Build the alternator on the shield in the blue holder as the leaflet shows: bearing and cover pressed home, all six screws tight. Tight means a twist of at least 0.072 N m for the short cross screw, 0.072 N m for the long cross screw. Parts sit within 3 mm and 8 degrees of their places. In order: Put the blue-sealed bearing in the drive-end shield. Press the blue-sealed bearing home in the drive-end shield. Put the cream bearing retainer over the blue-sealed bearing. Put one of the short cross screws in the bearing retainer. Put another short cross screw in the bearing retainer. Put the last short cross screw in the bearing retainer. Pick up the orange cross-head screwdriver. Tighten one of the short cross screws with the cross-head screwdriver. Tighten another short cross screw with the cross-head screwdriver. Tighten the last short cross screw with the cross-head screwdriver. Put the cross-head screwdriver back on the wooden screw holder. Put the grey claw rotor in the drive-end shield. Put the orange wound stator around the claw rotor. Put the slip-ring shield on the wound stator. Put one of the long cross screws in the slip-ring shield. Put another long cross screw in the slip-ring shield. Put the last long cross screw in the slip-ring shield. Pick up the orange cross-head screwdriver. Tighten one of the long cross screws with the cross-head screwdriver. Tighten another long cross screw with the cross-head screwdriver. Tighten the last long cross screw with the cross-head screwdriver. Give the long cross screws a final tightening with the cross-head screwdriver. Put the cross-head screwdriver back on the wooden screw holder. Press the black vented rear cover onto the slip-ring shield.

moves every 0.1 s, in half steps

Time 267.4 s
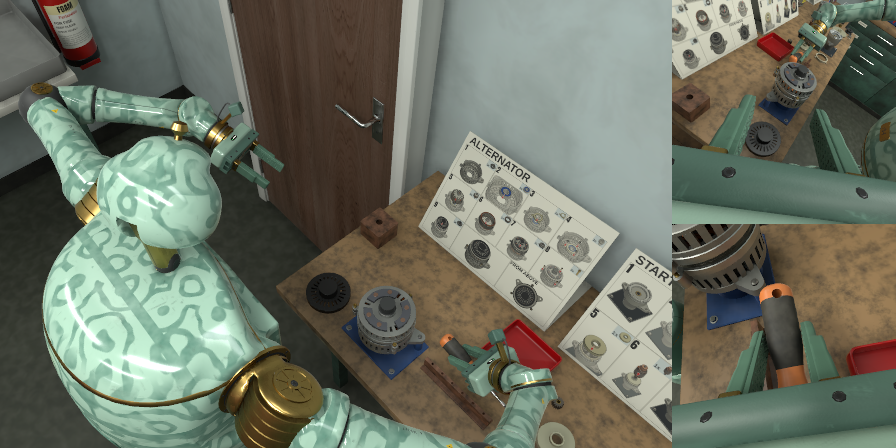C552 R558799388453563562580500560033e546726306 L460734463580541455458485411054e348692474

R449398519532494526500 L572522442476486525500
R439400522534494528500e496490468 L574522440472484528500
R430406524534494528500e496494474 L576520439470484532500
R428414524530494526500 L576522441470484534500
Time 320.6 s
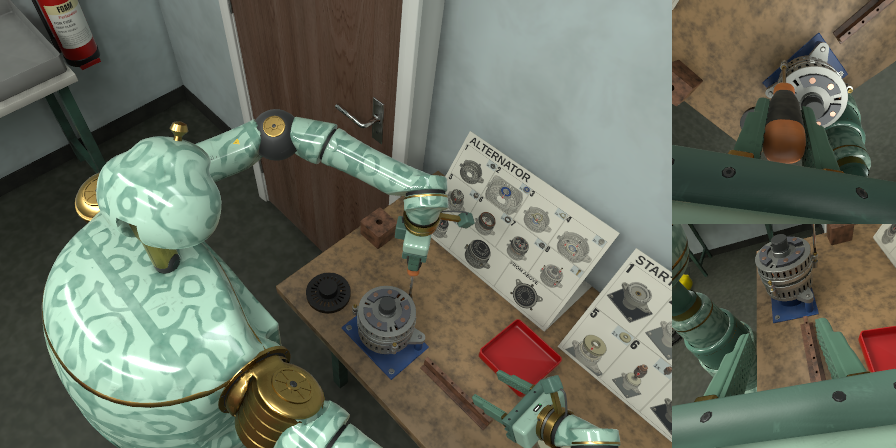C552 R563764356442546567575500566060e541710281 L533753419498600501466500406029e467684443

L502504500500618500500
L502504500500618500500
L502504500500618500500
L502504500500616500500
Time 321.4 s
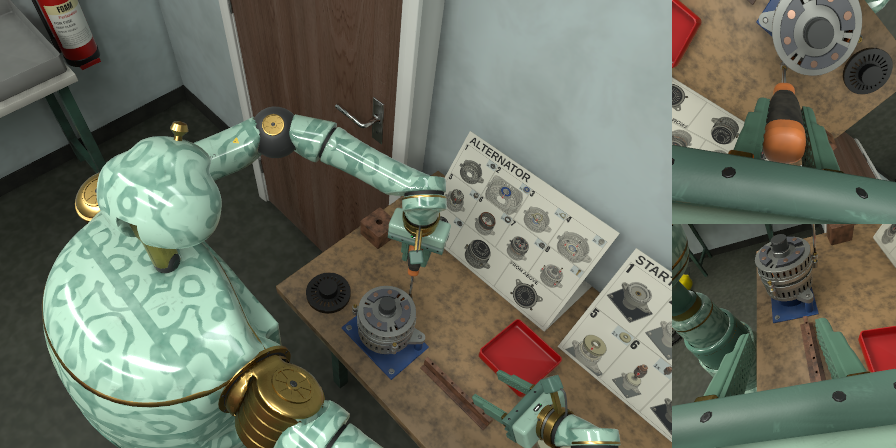C552 R563764356442546567576500566060e541710281 L533753419500600502412499548029e467683443

L500504498500618502500
L500504498498610502500
L500504498498570500500
L498504498498526500500
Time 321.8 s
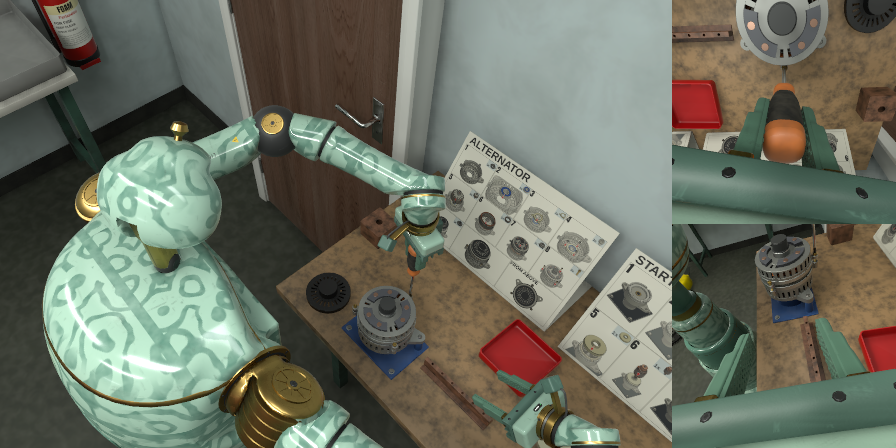C552 R563764356442546567575500566060e541710281 L533753419501600501457500590029e467682443

hold
hold
L500490498500498500500
L500480498500490500500
L500480500498468500500
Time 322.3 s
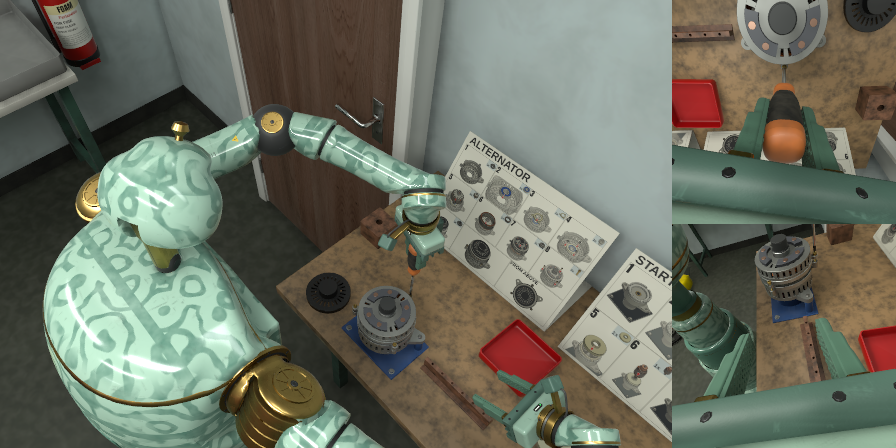C552 R563764356442546567576500566060e541710281 L533752419501600501455500589029e467681443

L498492500498444498500
L498498500500416498500
L498500500500398498500
L498500500498390498500
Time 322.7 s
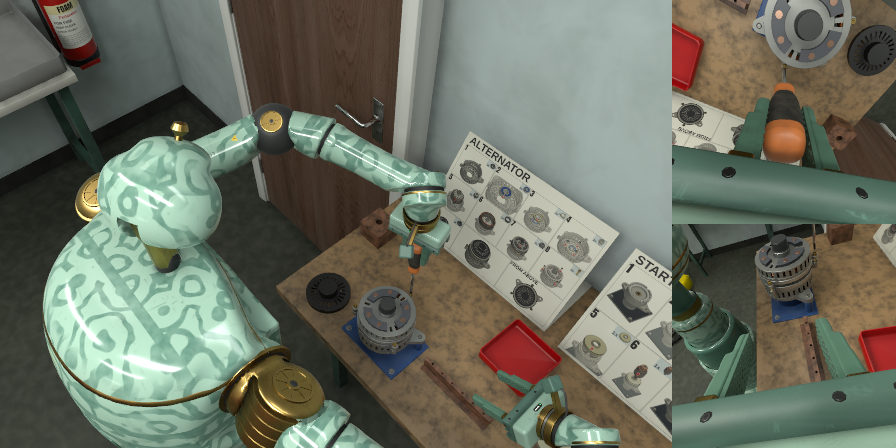C552 R563764356442546567576500566060e541710281 L533751419501600501418500558029e467681443

L498500500498388498500
L498500500500388498500
L498500500500388498500
L498500500498388498500
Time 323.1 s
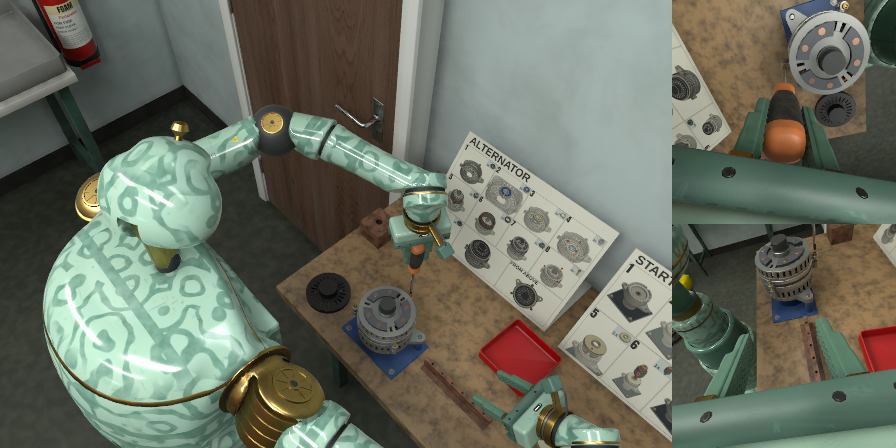C552 R563764356442546567576500566060e541710281 L533751419500600501405500468029e467681443

L500498500498388498500
L500498500500388498500e502512502
L498500500500388498500
L498500500500388498500
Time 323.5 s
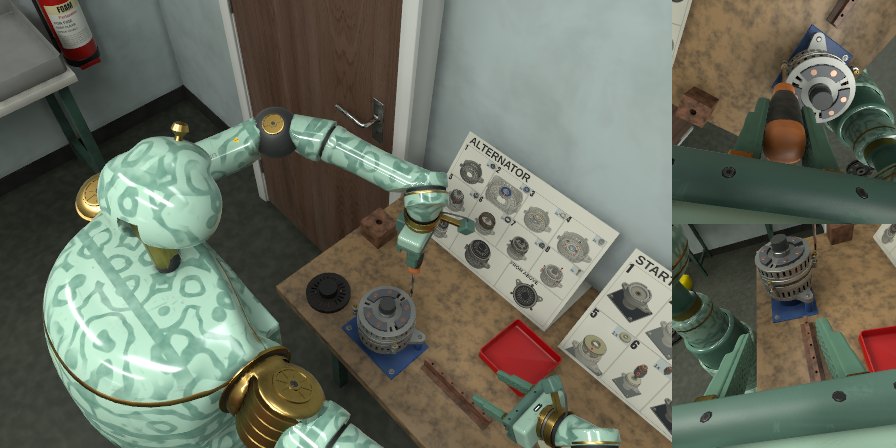C552 R563764356442546567575500566060e541710281 L533751419499600501451500413029e467683443

L498500500498388498500
L498500498498388498500
L500500500500388498500
L500500500500388500500
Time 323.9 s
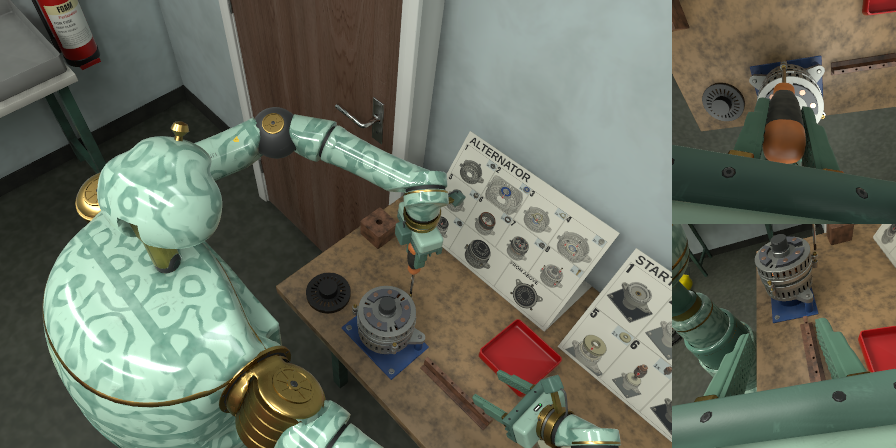C552 R563764356442546567576500566060e541710281 L533751419499600500542500409029e467684444

L498498498498388500500
L498498498498388498500
L498500500500388498500
L500500500500388498500
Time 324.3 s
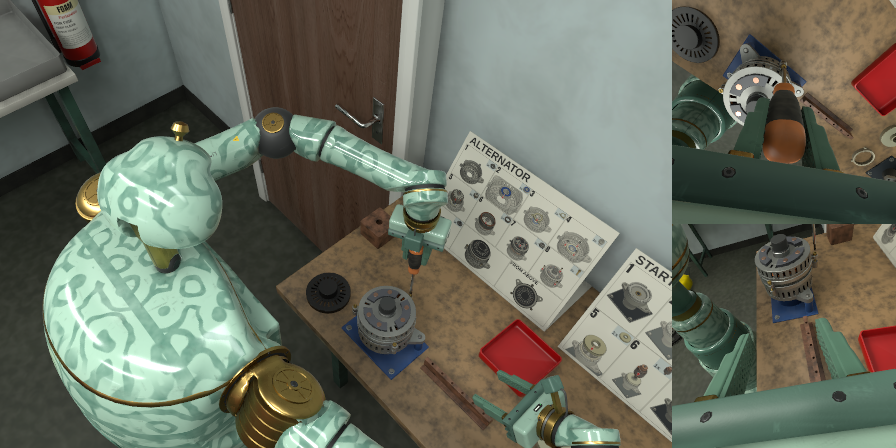C552 R563764356442546567576500566060e541710281 L533752419500600499596500471029e466685445

L500500500500386498500
L500500500498386500500
L498500500498396500500
L498506500500436500500
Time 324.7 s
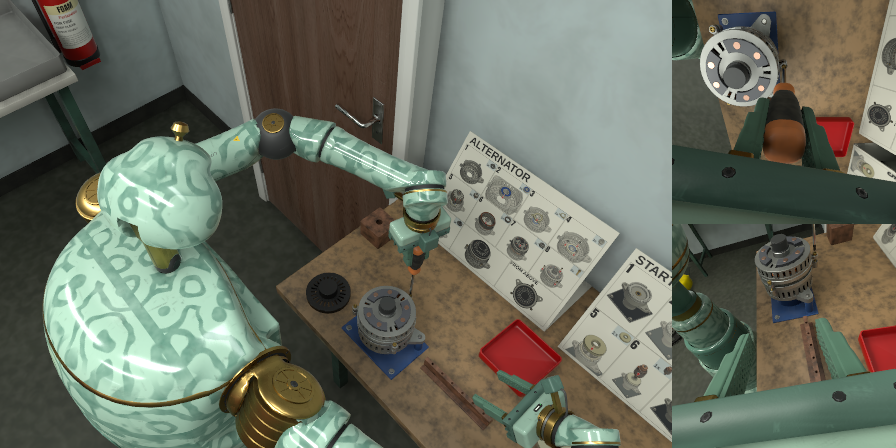C552 R563764356442546567576500566060e541710281 L533752419500600499586500551029e466686446

L498514500
L500512500500514500500
L498506500500538500500
L498506500500572500500
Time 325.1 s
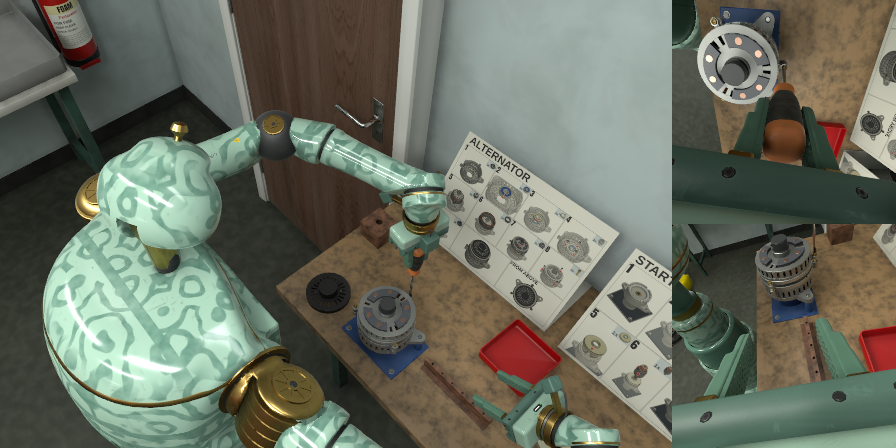C552 R563764356442546567576500566060e541710281 L533753419501600499588500548029e466687446

L498506500500602502500
L500504500500614502500
L498504498502616502500
L498504500502618500500
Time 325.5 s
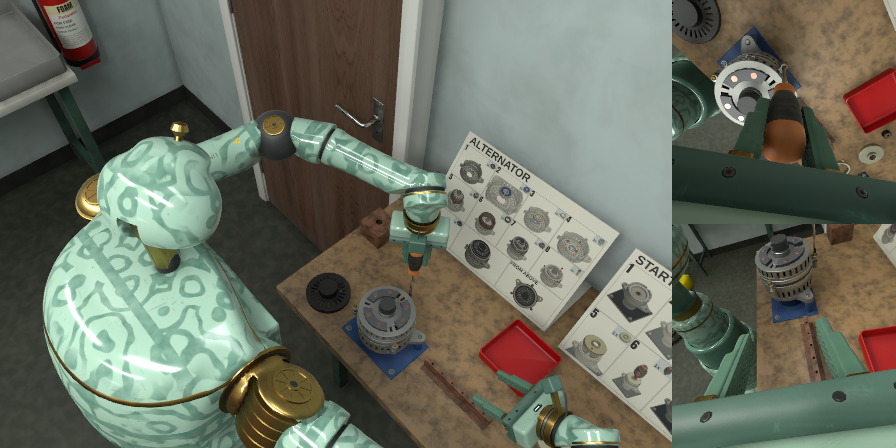C552 R563764356442546567575500566060e541710281 L533753419499600498598500482029e467686444

L498504500500618500500
L500504502500618502500
L500504500502618502500
L500504500502616500500
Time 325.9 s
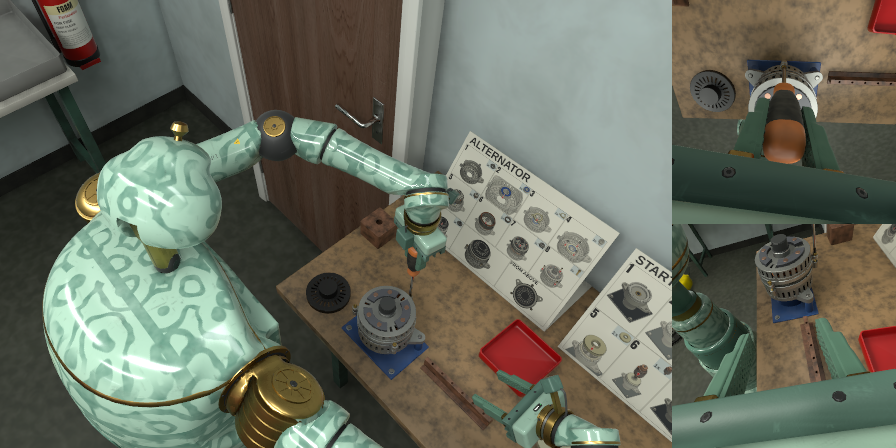C552 R563764356442546567575500566060e541710281 L533754419498600499550500413029e467685443

L500504500500616500500
L500504502500618500500
L500504500500618500500
L502504500500618500500
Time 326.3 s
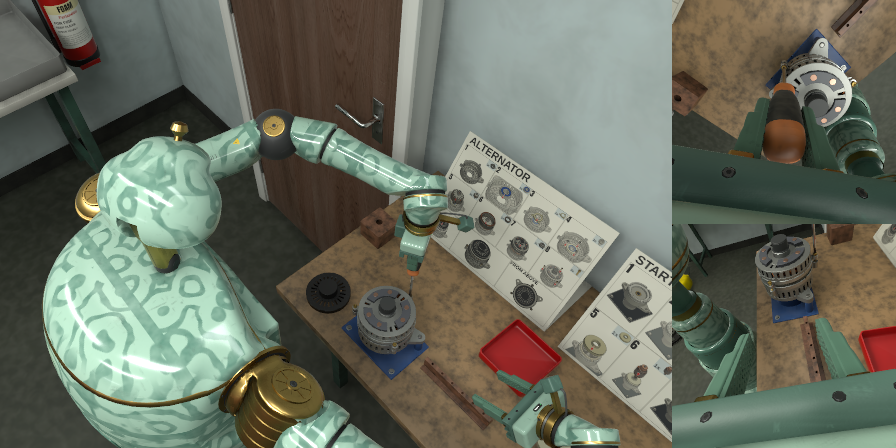C552 R563764356442546567575500566060e541710281 L533754419498600500466500406029e467684443

L502504500500618502500
L502504500500618502500
L500504500500618500500
L500504500500618500500
